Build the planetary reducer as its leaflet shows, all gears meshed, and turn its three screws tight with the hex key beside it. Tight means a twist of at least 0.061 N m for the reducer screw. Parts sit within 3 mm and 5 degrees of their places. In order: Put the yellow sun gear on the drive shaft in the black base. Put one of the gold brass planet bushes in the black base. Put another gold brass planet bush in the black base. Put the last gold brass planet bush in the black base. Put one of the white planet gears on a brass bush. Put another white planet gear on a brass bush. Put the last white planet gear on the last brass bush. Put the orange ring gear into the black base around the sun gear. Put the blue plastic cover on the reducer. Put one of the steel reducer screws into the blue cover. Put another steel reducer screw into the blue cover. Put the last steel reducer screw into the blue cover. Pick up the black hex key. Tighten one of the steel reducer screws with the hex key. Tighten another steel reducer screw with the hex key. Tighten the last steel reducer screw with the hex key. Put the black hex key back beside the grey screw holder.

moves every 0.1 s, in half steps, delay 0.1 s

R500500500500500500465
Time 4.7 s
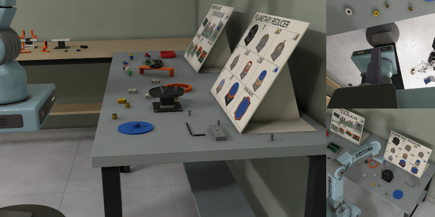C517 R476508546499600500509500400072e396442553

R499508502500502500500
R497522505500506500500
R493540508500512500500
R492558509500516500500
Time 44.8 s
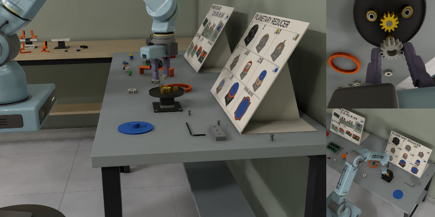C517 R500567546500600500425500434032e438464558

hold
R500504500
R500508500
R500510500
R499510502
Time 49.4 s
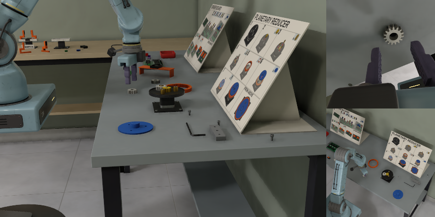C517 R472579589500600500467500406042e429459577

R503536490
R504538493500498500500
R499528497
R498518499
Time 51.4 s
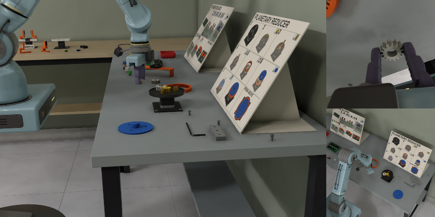C517 R484575573500600500471500404032e432460567

R569466413500494500500
R570470411500494500500
R570474411500496500500
R563482423498496499500
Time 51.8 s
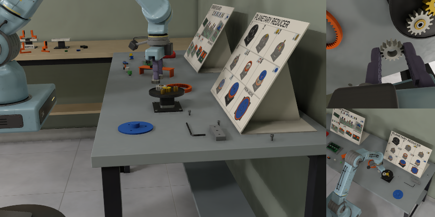C517 R499568554500600501475500403032e437463556

R554488434498496499500
R538496453500496500500
R526502469
R513502487
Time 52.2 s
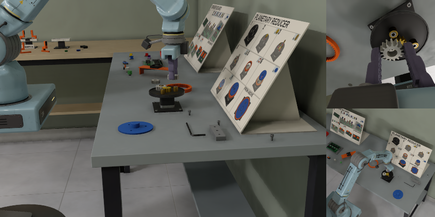C517 R509567543500600500478500402032e442468550

R502500497
hold
hold
R500502500
R500506500
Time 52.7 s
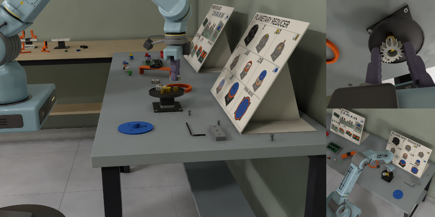C517 R509567543500600500478500402032e442468549

R500508500
R500510500500498500500
R500510500
R500510500
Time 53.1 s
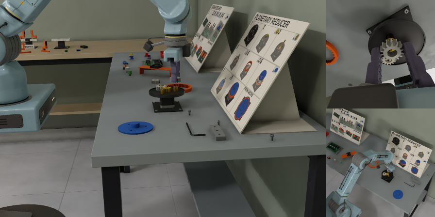C517 R509568543500600500479500402032e443469549

R500510500
R502510501500498500500
R502510501
R500510500
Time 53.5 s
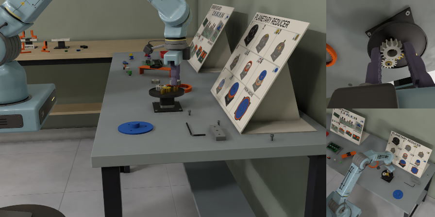C517 R509571543500600500480500402032e444470549

R498510499
R500510500
R500510500
R500510500
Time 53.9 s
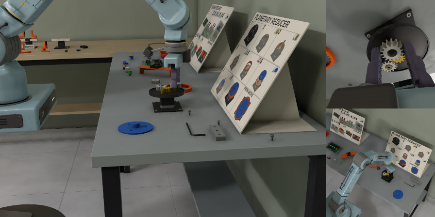C517 R509573543500600500480500402032e445471549

R500508500
R500510500
R500510500
hold
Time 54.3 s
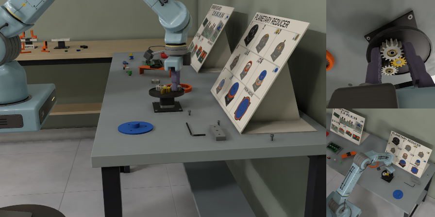C517 R509575543500600500480500402032e446472549

hold
R500502500500500500514
R500502500500500500506
R500500500
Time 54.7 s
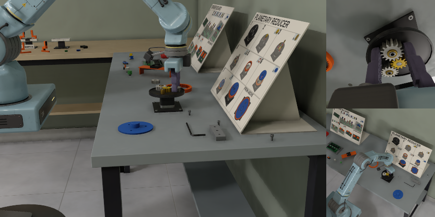C517 R509575543500600500480500402045e446472549

hold
hold
R501496503
R501492505
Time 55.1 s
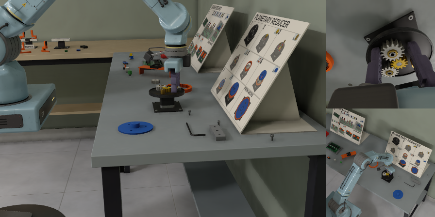C517 R509575543500600500480500402038e446472549

R501480503
R499472502500498500504
R497474510500494500500
R494482525500488500500
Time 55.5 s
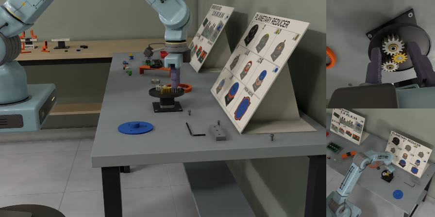C517 R509571544500600500481500402042e443470550

R489490545500482500500
R482494564500478500500
R476496586500478500500
R473498603500476500500
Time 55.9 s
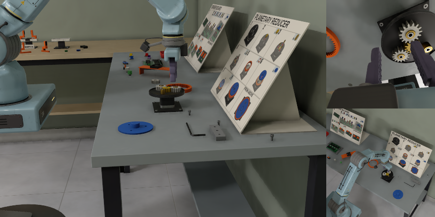C517 R506568555500600500495500400042e441466555

R471500609500476500500
R470504611500476500500
R470506611500476500500
R472506607500478500500
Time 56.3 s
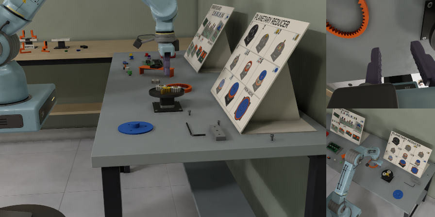C517 R499569579500600500513500401042e438465566

R471508609500478500500
R470512611500476500500
R471516606500476500500
R471520606500478500500
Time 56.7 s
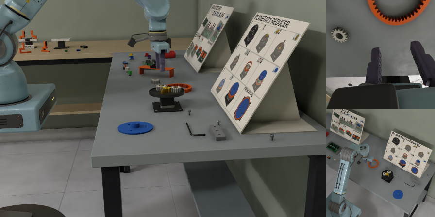C517 R492572606500600500533500405042e437466578

R476524590500480500500
R482526573500482500500
R488528547500486500500
R492526528502492501500
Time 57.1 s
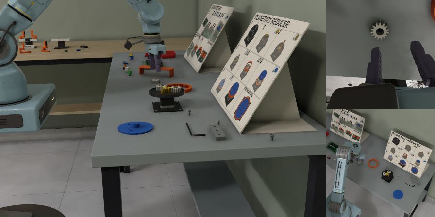C517 R487577622500600499545499411042e438471587

R498516511502496501500
hold
hold
R504518498
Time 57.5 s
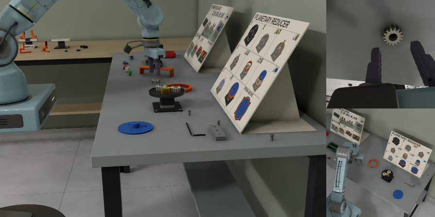C517 R487579623500600500547500412042e439472588

R507534497500498500500
R507538497
R503528499
R501518498
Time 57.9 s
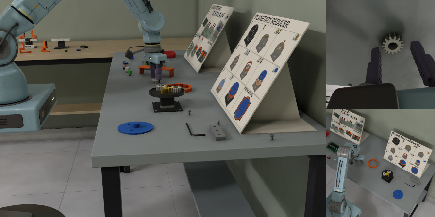C517 R488586623500600500547500412042e442476589

R501508498
hold
R500502500
R500500500500500500460
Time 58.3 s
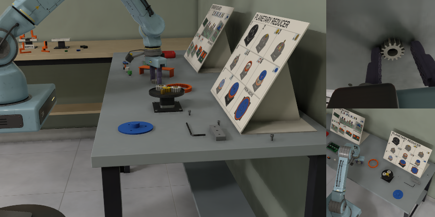C517 R488587622500600500547500412042e443477589

R500500500500500500460
R500500500500500500461
hold
hold
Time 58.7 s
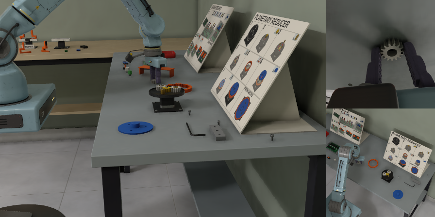C517 R488588622500600500547500412032e443477589

hold
R500486496
R501472487
R501464463500498500500
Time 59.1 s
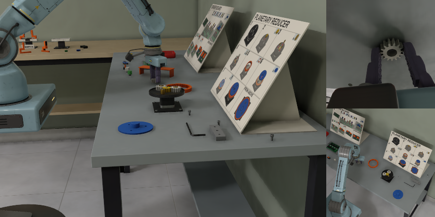C517 R488584621500600500547500412032e442475588

R505464438500494500500
R507464411500490500500
R509466393500488500500
R508468383500486500500
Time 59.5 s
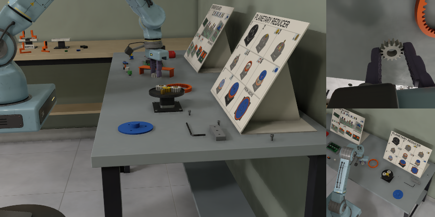C517 R490577603500600500553500415032e439467575

R509472381498486499500
R509476381498486499500
R510476380500486500500
R508478379499488502500
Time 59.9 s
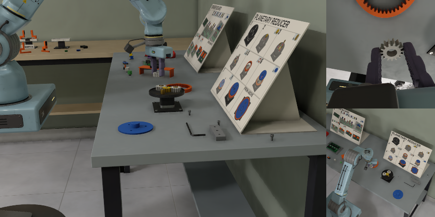C517 R492570573500600500563500422032e436462559

R509480381499488502500
R510482380500486500500
R509484381500488500500
R508490397498490499500e491502438
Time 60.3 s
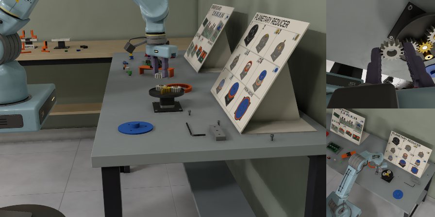C517 R494567551500600500569500428032e433461544

R507494411498490499500e494506447
R506500436500492500500
R503504457500494500500
R501504479
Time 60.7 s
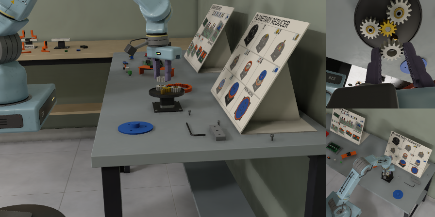C517 R495567535500600500574500433032e432462535

hold
hold
hold
hold
R500504500
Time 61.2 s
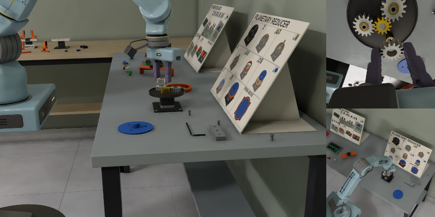C517 R495567535500600500574500433032e432463535

R501508498
R501510498
R500510500
R500510500
